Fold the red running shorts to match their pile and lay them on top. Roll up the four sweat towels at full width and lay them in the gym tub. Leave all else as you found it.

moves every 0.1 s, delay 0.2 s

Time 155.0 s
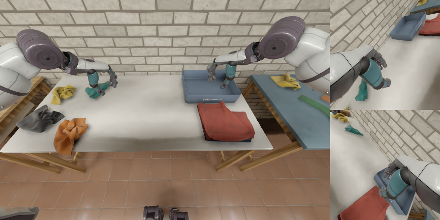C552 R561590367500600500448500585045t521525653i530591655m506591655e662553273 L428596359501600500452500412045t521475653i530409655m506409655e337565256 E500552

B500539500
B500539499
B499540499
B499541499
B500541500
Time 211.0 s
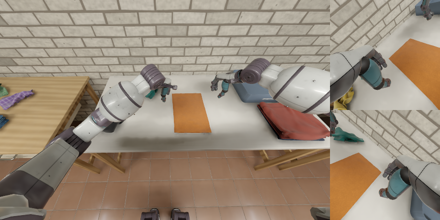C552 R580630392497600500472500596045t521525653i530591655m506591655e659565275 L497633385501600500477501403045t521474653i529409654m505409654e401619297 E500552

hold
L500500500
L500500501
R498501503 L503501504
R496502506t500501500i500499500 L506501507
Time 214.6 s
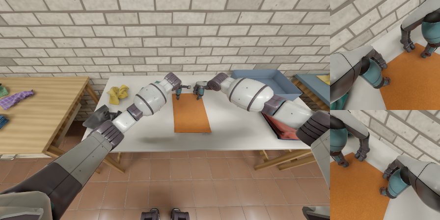C552 R560665419490599498481500598034t522531653i530585654m506585654e633588300 L522664418510600499486500401034t521469653i530415654m506415654e435621307 E500552

L500501500
R500502500 L500503500
R500503500 L501504500
R500503500 L501504500
L500503500
R500503500 L500504501
R500504500t500502500i500497500m500498500 Lt500498500i500502500m500502500
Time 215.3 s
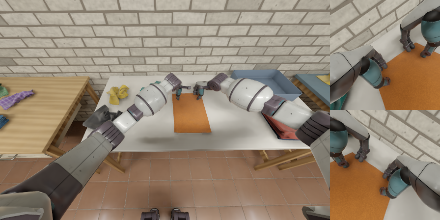C552 R560665419490599498481500598034t522531653i530585654m506585654e633588300 L522665418510600499486500401034t521469653i530415654m506415654e436621307 E500552

Rt501510498i500494499m500497499 L500503500499500500500t500495499m500501500
Rt502521495i500487497m500493498 Lt501482496i500510498m500505499
Rt503528491i499483494m500491497 L500504500t503472492i500517495m500508498
Rt502524492i499485495m500491498 Lt503473491i500518494m500509497
Rt501514495m500493499 Lt502482494i500513496m500508498
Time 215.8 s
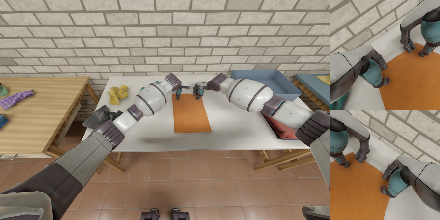C552 R560665419490599498481500598020t522540651i530579653m506582653e633588300 L522666418510600499486500401025t522463652i530418654m506417653e436621308 E500552

R500502500t500507498i500494499m500496500 Lt501492497i500508498m500504500
R501503500t500501501i500496500m500498501 L499502501t500496499i499505499m500501501
R501503500t499496502i501500501m500500501 Lt499500501i499503500m500500502
Rt499493504i501501502m500500502 L499503500t499503502i500501501m500499502
R501504500t499492504i500502502 L499504500t499505503i500500501
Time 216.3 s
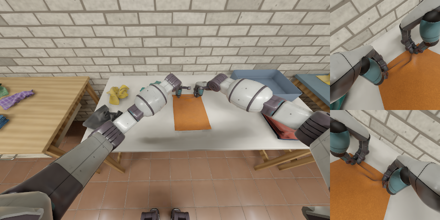C552 R560666419490599498481500598000t523555648i529570651m506573652e633588300 L523666418510599499486500401000t523447648i530428652m506427651e436622307 E500552

Rt499493503i500502501m500501502 Lt499506502m500499502
Rt499495502i500503501 Lt499505502i500499501m500498502
R501505500t499493502i500504501m500503502 Lt499506502i500497501m500497502
Rt499490502i500505502m500505502 Lt499508502i500495501m500495502
Rt499490502i500505501 Lt500508502i500495501m500495502
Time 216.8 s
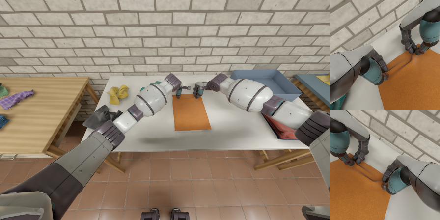C552 R560666419490599499481500598004t522548651i530572653m506573653e633588300 L523666418510599499486500401005t522453651i530428653m506428652e436622308 E500552

R501504500t499490502i500505501m500506502 L500504501t500508501i500495501m499494502
Rt499492501i500505500m500506502 Lt500508501i500496501m499494502
Rm500506502 Li500496501m499494503
Rt500495500 L499504501t499505501m500494503
Rt500499500i500500501m500503501 Lt500501500i500499500m500497501
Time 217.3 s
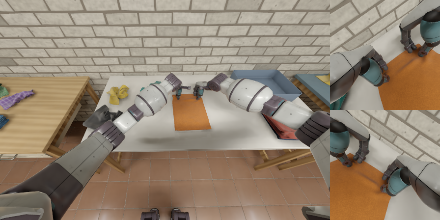C552 R560665419490599498481500598018t521538653i530578654m506576653e633588300 L523666418510600499486500401017t522461653i530423654m506424653e436622308 E500552

R501504501t501510498i500495499m500499500 Lt501490498i500506498m500501500
Rt502522494i500488496m500495498 Lt502479494i500513496m500504498
Rt503531489i500482493m500491497 L499504501t503471490i500518494m500508498
Rt503525490i500485494 Lt502476490i500515494m500507497
R500503500m500494498 Li500514495m500505499
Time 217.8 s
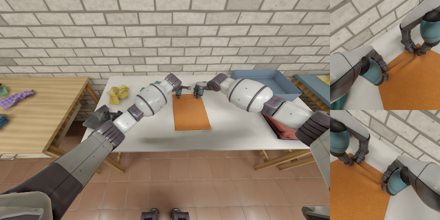C552 R560666419490599498481500598001t523551650i530571652m506574652e633588300 L523666418510600499486500401002t523450650i530430652m506426652e436621307 E500552

Rm500495499 L499503500t502480492m500504499
R501503500t502515494i499489496m500495499 Li499515495
R501504500t502513495i499489497 L500504500t501482493m500503500
Rt502511496i499490497m500496499 Lt501485494i499513496
Rt502507498i499492498m500497500 Lt500489497i499510497m500501501
R501505500t501503500i500495499m500499501 L499505500t500493498i499507498m500500501
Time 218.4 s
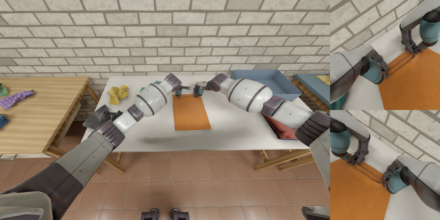C552 R560666419490599498481500598000t522557648i530569652m506569652e633588300 L523666418510599499486500401000t523448650i530430653m506432651e436622307 E500552

Rt502509497i500492497m500497500 Lt501488495i499511496m500502500
Rt502509497 Lt501488496
Rt503518492i499486494m500494498 Lt502480492i500516494m501505499
Rt503519491i499485494m500494497 Lt502477490i500519493m501505498
Rt504520491i499484494m500494498 Lt502476489m501506498
Lt502475489i499519492
Rm501494498 L500504500m500506498
R502505500t504520491i499483493m501493498 Li498519492
hold
Rt504521491 Lm500507498
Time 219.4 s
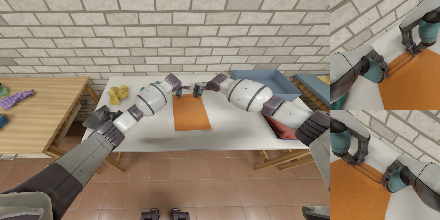C552 R560666419490599499481500598000t521557650i529568653m506565652e633588300 L523666418510599499486500401000t523448651i531431654m506433652e436622308 E500552

Rm500494497 Lt502474489
R502502499t505522490 L499502500t502474488
R502498498i500482493m500493497 L498497499i498520492m500507497
R503490498i500482492 L498489498t502473488
R503481497i500481492 L498480497
R502473496t504522490 L498471495i499521491m501507497
R501468495i498481492 L498466494
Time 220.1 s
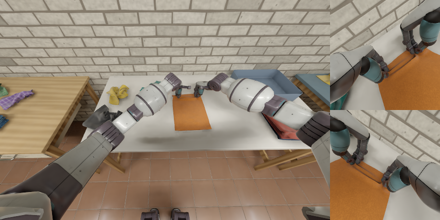C552 R560664418490599498481500598000t521558650i530568654m506563652e634587299 L522664417510600498487500401000t522448652i530432654m506434653e435621307 E500552

R501465496m501495498 L499463496t503472487
R501471498e507485500 L499469499m500508496e496489508
R501486500i499480491 L499486500e497493505
Rm501494497
Rt504522489 L500503500
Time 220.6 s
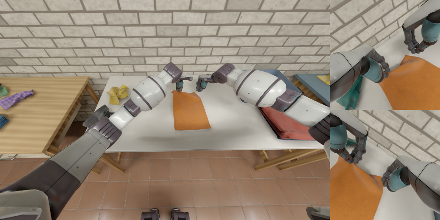C552 R561647416490599499481500598000t521558650i530568654m506563652e638581298 L521646416510599499486500401000t522448652i535436654m506434653e432618310 E500552

Rt503518492i497483493m500496498
R500500500t501511495i497489496m499498500 Lm501509496
Rt500504498i498493498m499501501 Lt504476489i495512494
R500500500t500497500i499497499m499503501 L500500500
Rt499493501i499500500m500504501
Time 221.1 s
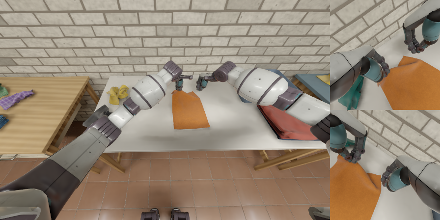C552 R561646416490599498481500598000t521558650i532568654m506563652e639580298 L521646415510600498486500401000t521444651i534440652m505433653e432617311 E500552

Li499517492
Ri500501500
Rt501507498i500495498m500498499
R500500500t503519493i499487495m501493497
Rt500494502i500503501m500501501
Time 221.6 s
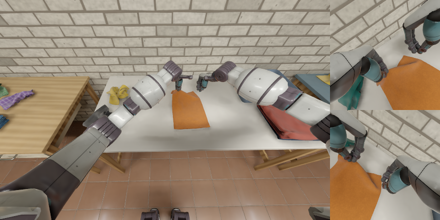C552 R561646416490599498481500598000t520551651i531568654m505567654e639580298 L521646415510599498486500401000t518444651i528437653m505432654e432617311 E500552

Rt500493502i500501501m500500501
Rt500495502i500499501
L500500500
Rt501499500i500499500m500502500
Rt501497501i499504500m500505501 L500501502
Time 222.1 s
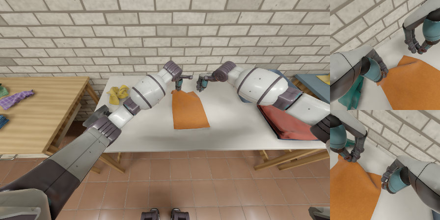C552 R561646417490599498481500598000t520549652i531568655m505565654e639580298 L521646415510599498486500401000t517445651i528437653m505432654e432617311 E500552

R501501500t501499501i499502500m500502501 L500502505
R502502500t500496500i500505500m500504500 L500503509
R503503500t500499500i500501500m500501500 L500505512
R502503501t500497500i500503500m500504500 L501506513
R502503501i500502500 L501508513
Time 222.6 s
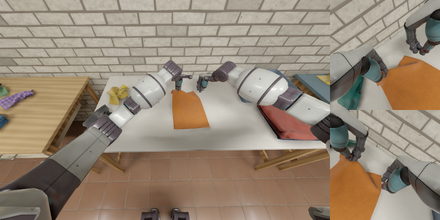C552 R562646417490599498481500598002t521547653i530569655m505569655e639580298 L521646418510599498486500401000t517445651i528437653m505432654e433616311 E500552

R502504501t501497500i500504500m500504500 L500509512
R502505501t501497500 L499511510
R501505502501500499500m500502500 L500513507501500501500
R501505503502500498500t500498500i500501500 L501515503502500502500
R500506503502500497500t500497500i500503500m500503500 L501515500503500503500
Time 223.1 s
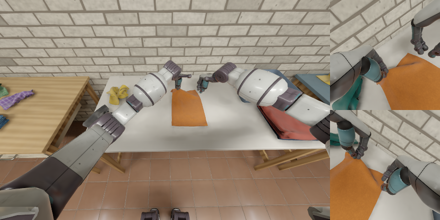C552 R563648417490599498481500598011t521543653i530574655m505574655e638581298 L521651424510599498486499401000t517445651i528437653m505432654e437615313 E500552

R500506503502499496500 L501515498503500504500
R499505503502499496500t500497500m500503500 L501515497502500504500
R499505503502500496500t500499500i500501500 L501516496502501504500
R499505503502500496500t500497500i500503500m500503500 L501513496502501503500
R499504502t500494500i500506500m500506500 L500510497502500502500
